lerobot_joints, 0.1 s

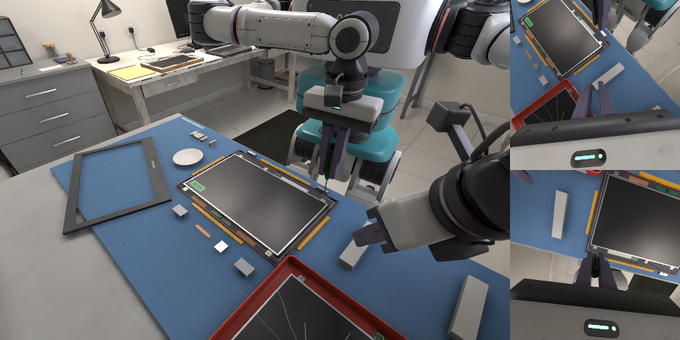R joints 94 -2 -90 93 -85 89 -86, 355 88 105, 0 0 -100, 0 -100 0, 13. L joints 82 41 -75 69 -69 101 -96, 493 212 119, -30 -40 -87, -80 60 0, 16. Torso joints 357. Base. Camera 793 226 443, -63 -48 -61, -59 80 -2
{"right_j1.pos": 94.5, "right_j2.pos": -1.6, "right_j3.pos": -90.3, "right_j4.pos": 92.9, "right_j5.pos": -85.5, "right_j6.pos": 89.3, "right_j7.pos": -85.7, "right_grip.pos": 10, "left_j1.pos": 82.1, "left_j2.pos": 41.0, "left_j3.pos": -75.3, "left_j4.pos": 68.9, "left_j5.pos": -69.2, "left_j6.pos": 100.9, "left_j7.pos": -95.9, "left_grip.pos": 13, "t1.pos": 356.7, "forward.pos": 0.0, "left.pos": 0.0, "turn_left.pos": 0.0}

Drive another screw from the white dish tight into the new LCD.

{"right_j1.pos": 93.8, "right_j2.pos": -1.6, "right_j3.pos": -89.7, "right_j4.pos": 92.8, "right_j5.pos": -86.0, "right_j6.pos": 90.0, "right_j7.pos": -113.4, "right_grip.pos": 0, "left_j1.pos": 82.1, "left_j2.pos": 41.0, "left_j3.pos": -75.3, "left_j4.pos": 68.9, "left_j5.pos": -69.2, "left_j6.pos": 100.9, "left_j7.pos": -95.9, "left_grip.pos": 13, "t1.pos": 356.7, "forward.pos": 0.0, "left.pos": 0.1, "turn_left.pos": 0.0}
